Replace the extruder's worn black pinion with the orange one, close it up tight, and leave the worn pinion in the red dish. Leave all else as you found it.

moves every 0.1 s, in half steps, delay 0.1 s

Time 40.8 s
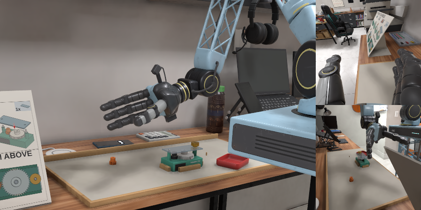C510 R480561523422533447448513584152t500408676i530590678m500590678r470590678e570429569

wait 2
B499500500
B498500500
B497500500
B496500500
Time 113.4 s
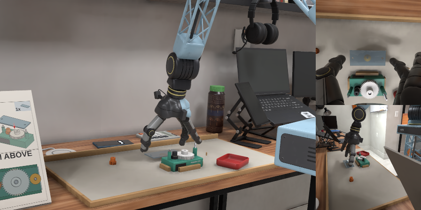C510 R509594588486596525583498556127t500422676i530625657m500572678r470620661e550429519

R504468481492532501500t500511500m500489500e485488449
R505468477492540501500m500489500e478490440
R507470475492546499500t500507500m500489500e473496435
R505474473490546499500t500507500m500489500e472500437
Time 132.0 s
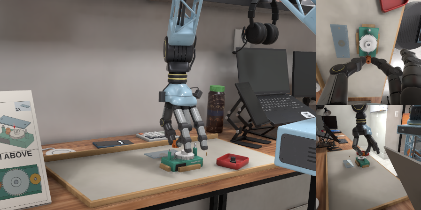C510 R517585564503600496559495420010t500482675i530597676m500516677r470595677e531434486

R502510500
R500512500
R500512500
R500510500
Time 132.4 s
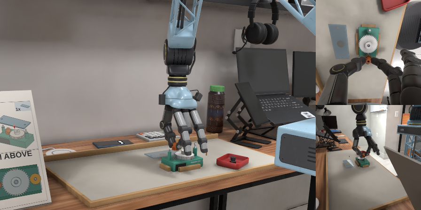C510 R517587564503600496559495419010t500482675i530597676m500516677r470595677e530435487

R500508500
R500506500
R500504500
R500504500
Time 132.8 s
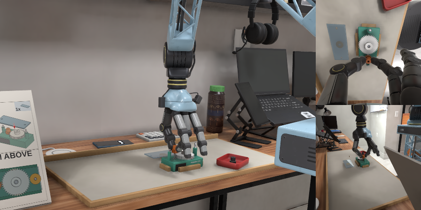C510 R517589564503600496559495420010t500482675i530597676m500516677r470595677e530436488

hold
R500504500
R500504500
R502506500
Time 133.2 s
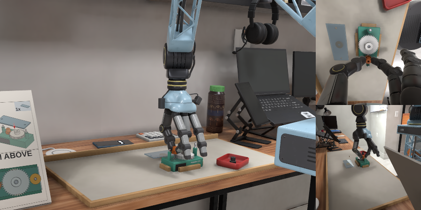C510 R517590564503600496559495420010t500482675i530597676m500516677r470595677e529437488

R502506500
R500506500
R500504502
R500504502
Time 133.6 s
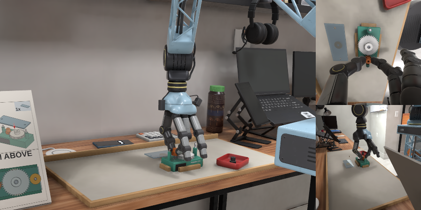C510 R517591564503600496559495420010t500482675i530597676m500516677r470595677e529437489

hold
R500504500
R500504500
R502506500
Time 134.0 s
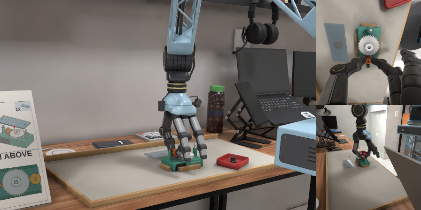C510 R517592564503600496559495420010t500482675i530597676m500516677r470595677e529438489

R502506500
R500508500
R500500500
hold
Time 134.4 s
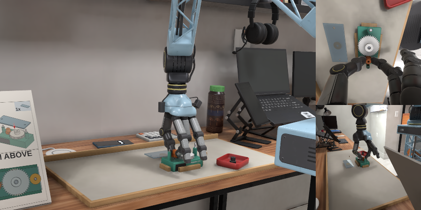C510 R517593564503600496559495420010t500482675i530597676m500516677r470595677e528438490

hold
hold
hold
hold
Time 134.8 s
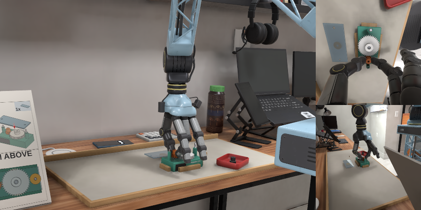C510 R517593564503600496559495420010t500482675i530597676m500516677r470595677e528438490

hold
R500502500
R502504500
R502506500
hold
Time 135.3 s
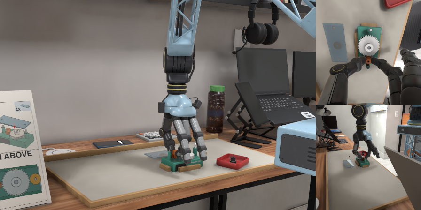C510 R517593564503600496559495420010t500482675i530597676m500516677r470595677e528438490

R500504500
R500504500
R500504500
hold
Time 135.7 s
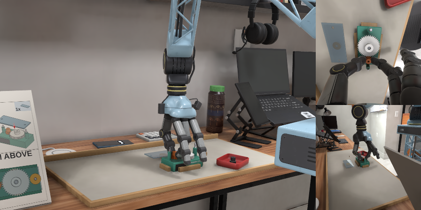C510 R517594564503600496559495420010t500482675i530597676m500516677r470595677e528439490

R502502500
hold
Ri500499500m500488496
hold
Rt500506498m500492498
R500500500t500502499i500501500m500497499
R500498500t500499500m500500499
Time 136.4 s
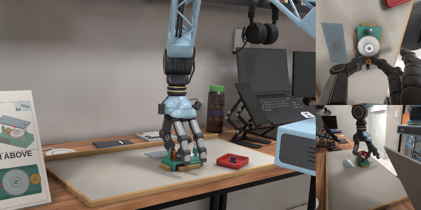C510 R517594564503600496559495420010t500482675i530596676m500516677r470595677e528439490

R502496500
R502494500t500499500m500501500
R500486500t500499500m500501500
R500478500t500497500m500503500
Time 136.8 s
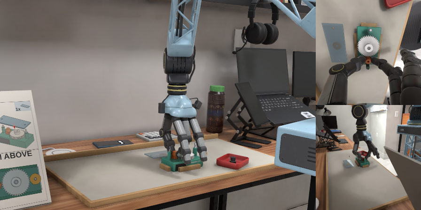C510 R518593564503600496559495419014t500480675i530597676m500518677r470595677e528438490

R500468500t500491500i500510494m500507500r500511494
R500464502500498500500t500489500i500516491m500511501r500517491
R499466504500492500500t500488500i500516490m500513501r500519489
R497472506502484500500t500488500i500515490m500513500r500516489
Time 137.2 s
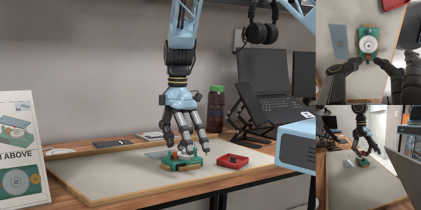C510 R518586564503600496561495421035t500470676i530611668m500528678r470611668e531434487

R496478513506474499500t500488500i500511491m500512500r500511491
R494484519508462499500t500487500i500509492m500512500r500509492
R493490523510452499500t500487500i500506495m500512500r500506495
R491494527512446498500t500487500m500512500r500504497
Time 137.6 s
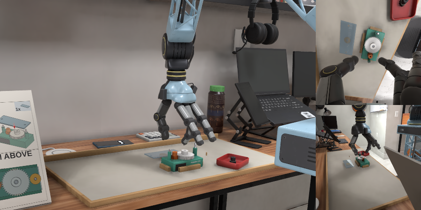C510 R517583567504600501576498436060t500458676i530622659m500541678r470622659e534432487

R491498527514442498500t500488500m500512500
R491502527514442500500t500488500m500512500
R494506529514442500500t500488500m500511500
R494508529514442500500t500488500m500511500
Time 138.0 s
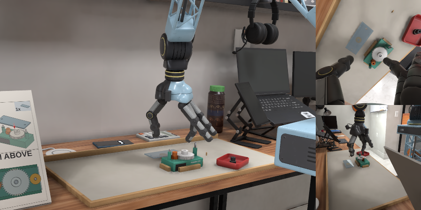C510 R514583573502599511596502473089t500444676i530625657m500556678r470625657e537429490

R493510527512442498500t500488500m500511500
R493514527512442498500t500488500m500511500
R494516529512442500500t500488500m500511500
R494518529512446500500t500487500m500511500
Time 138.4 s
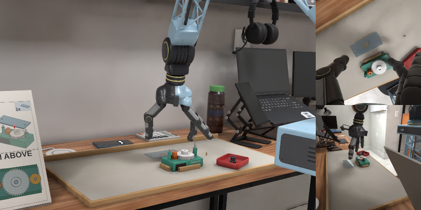C510 R513585579496598520599501517116t500430676i530625657m500569678r470625657e542427497

R493520527512452500500t500491500
R495522521510458501500
R496524517508464501500
R498524514506472501500
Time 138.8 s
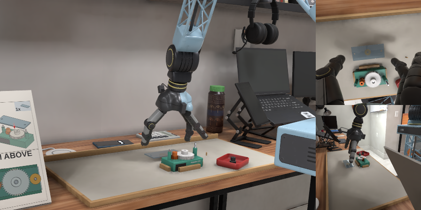C510 R511590585488596525585498552135t500420676i530625657m500578678r470625657e549426512

R499524508502484502500
R501518504500492502500
R500510502
hold
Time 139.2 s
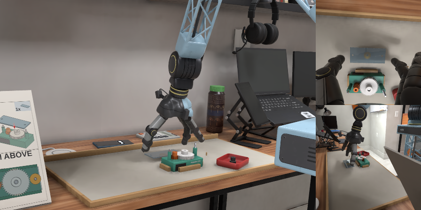C510 R511594586485596525581497559136t500419676i530625657m500578678r470625657e551428518

R500500500500500500500
hold
R500502500
R498514502
R497526506
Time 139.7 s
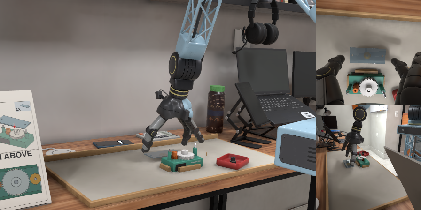C510 R511594587485596525581497559136t500419676i530625657m500578678r470625657e551428519

R497532508
R497530508
R499520506
R498514502
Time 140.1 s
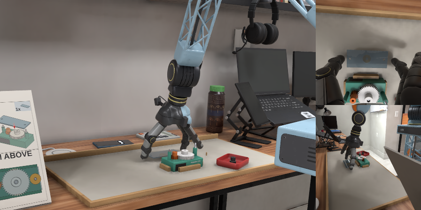C510 R510601588485596525581497559136t500419676i530625657m500578678r470625657e549433524

hold
hold
Rt500502500
Rt500505500m500497500
Rt500508500m500493500
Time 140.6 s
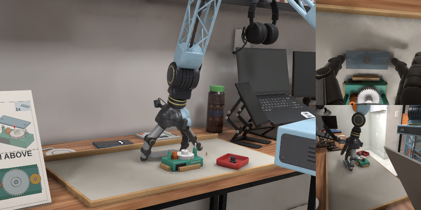C510 R510602588485596525581497559135t500420676i530625657m500578678r470625657e549433525

Rt500510500m500490500
Rt500500501m500497501
Rt500505501i500497502m500490502r500497502
Rt500511502i500494505m500480502r500494505
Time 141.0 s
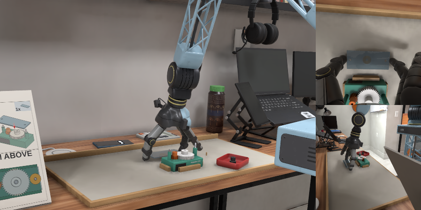C510 R510602588485596525581497559123t500426676i530624657m500572679r470624657e549433525

Rt500516501i500493506m500475501r500493506
Ri500492506r500492506
R500498500t500518501i500492506m500475500r500492506
R502494502502500500500t500517501i500492506r500492506
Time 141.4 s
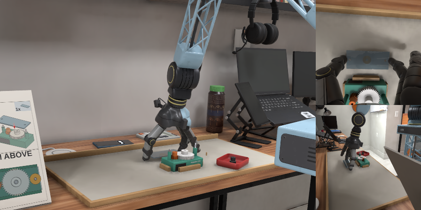C510 R510602588485596525581497559118t500428677i530614666m500569679r470614666e549433525

R502488500i500492505m500474500r500492505
R500480498i500492505r500492505
R503470494i500494504r500493504
R509460489i500493504r500493504
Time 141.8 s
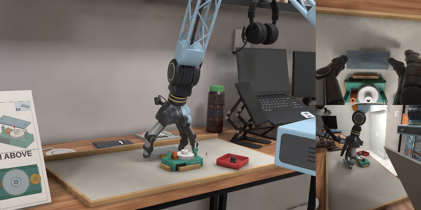C510 R510598588485595526581497559117t500428676i530605672m500569679r470605672e550431521

R515448478i500496502r500494503
R524442465
R534444451i500498501r500496502
R539454442i500497501r500496502
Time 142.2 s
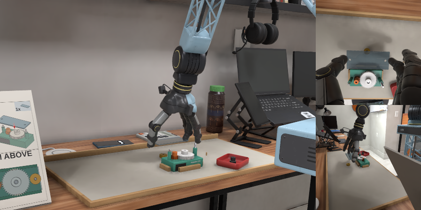C510 R515586581484595526580497559118t500428676i530601674m500569679r470599675e556421512

R539468442
R535484447
R531502460i500497501r500498500
R522516471
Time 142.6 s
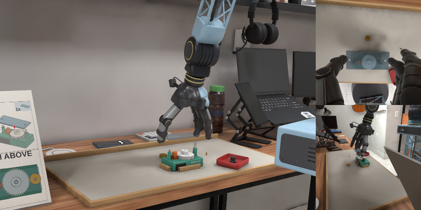C510 R522582571485595526581497559118t500427676i530597675m500569679r470596676e562415505

R512520482
R505516491498502500500
R502510498
hold
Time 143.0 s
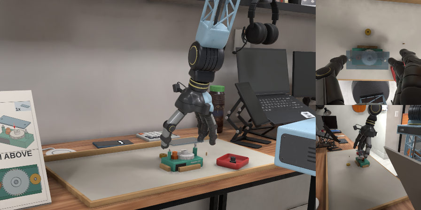C510 R524586568485595526581497558118t500427676i530595676m500569679r470594676e562416507

hold
hold
hold
R500502500500500498500
R498504500499500496500
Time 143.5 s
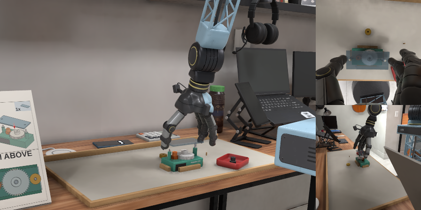C510 R524586568485596525581497559118t500427676i530595676m500569679r470594676e562416507

R498504500
R500504500
R502506500
hold
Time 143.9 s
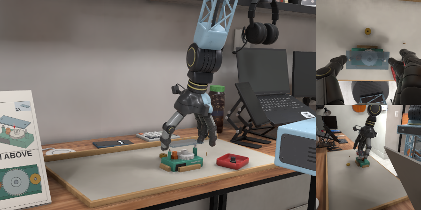C510 R524587568486596525581496559118t500427676i530595676m500569679r470594676e560417506

R500504500
R500502500
R500504500
R500504500
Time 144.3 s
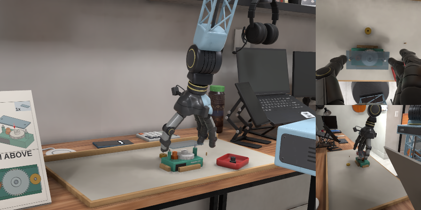C510 R524588568486596525581496559118t500427676i530595676m500569679r470594676e560417507

R500506500
R500506500
R500506500
R500504500
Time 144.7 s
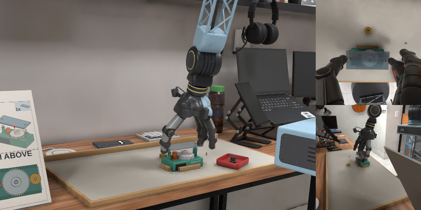C510 R524589568487596525581496559118t500427676i530595676m500569679r470594676e559418508

R500504500
hold
R500504500
R500504500
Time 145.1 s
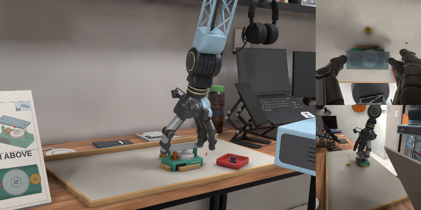C510 R524590568486596525581496559118t500427676i530595676m500569679r470594676e559418509

R500506500
R500506500
hold
R500504500
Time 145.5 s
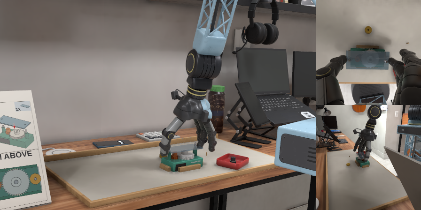C510 R524591568486596525581496559118t500427676i530595676m500569679r470594676e558419510

hold
R502504500
hold
hold
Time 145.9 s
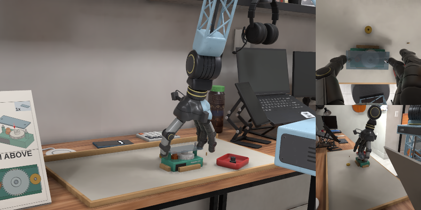C510 R524592568486596525581496559118t500427676i530595676m500568679r470594676e558419511

R500500500
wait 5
Rt500511501m500485501
Rt500502500m500497500
Rt500499500m500501500
hold
Rt500499501m500500501
Rt500499501m500500501
Rt500498500i500502499m500501500r500502499
Rm500501500
R500498500t500499500
R500492500t500498500i500513493m500504500r500513494
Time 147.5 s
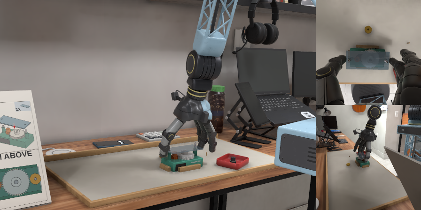C510 R524592568486596525581496559124t500424676i530596675m500572679r470596675e558419511

R500482500t500498500i500517490m500504500r500520489
R500472500i500516490m500504499
R500468500t500499500i500514490r500515489
R500470500i500510493r500511492
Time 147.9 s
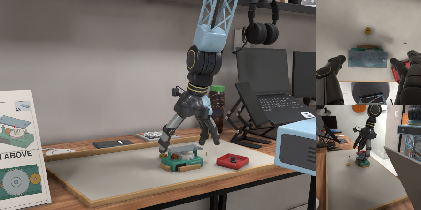C510 R524587568486596525581496559131t500422676i530613665m500576678r470614665e560418508

R500478500i500508494r500508493
Ri500505496
Rr500502498
R500500500
